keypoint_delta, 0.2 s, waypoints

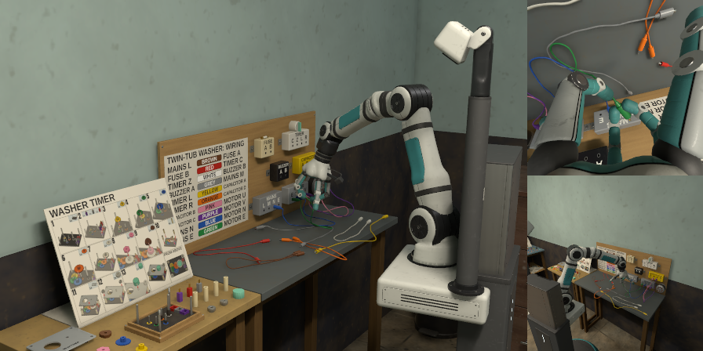R 151 595 2227, -33 94 5, -93 -34 13, 20, tips 0 -17 133, 113 -36 129, 11 14 133, -11 14 133, -112 -36 130. Base. Camera 721, 0 22 97, 100 0 0

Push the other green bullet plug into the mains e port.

R514491516464486523497491528t500500499i500500500m491497495r509499496l498499498 B500500500
